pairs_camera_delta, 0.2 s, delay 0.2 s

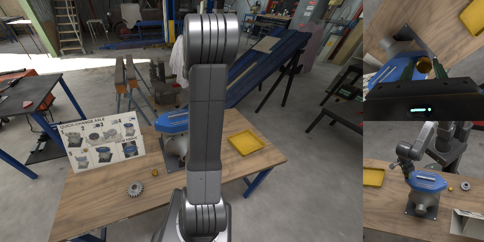R 103 -61 789, 0 75 67, 94 22 -25, 46. Camera 793, 0 -75 -67

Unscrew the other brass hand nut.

position x=+0 y=+0 z=+0 rotation rx=-0.1 ry=+40.6 rz=+36.3
